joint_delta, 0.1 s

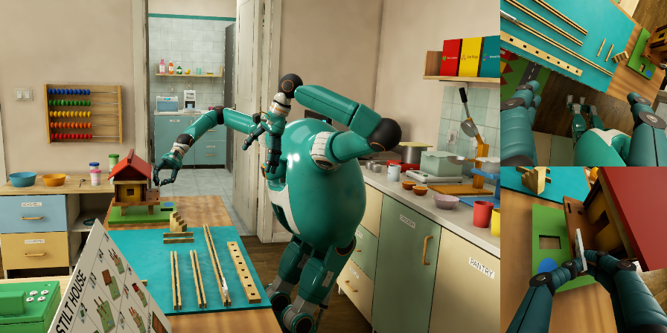R joints 90 93 -84 117 -93 19 -121, 553 -228 117, 59 53 -61, 81 -32 50, 0, tips 0 -7 144, 12 7 146, -12 5 147. L joints 130 113 -76 122 -58 89 -35, 366 318 316, 30 -23 -92, 16 -94 29, 126, tips 0 75 145, 12 -73 147, -12 -73 147. Torso joints 444. Base. Camera 922 1543 578, -39 -90 -21, -92 39 3

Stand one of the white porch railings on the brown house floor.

R504489506474603534428501t500519490i500482491m500483492 Lt500500500i500499500m500499500 B500500500
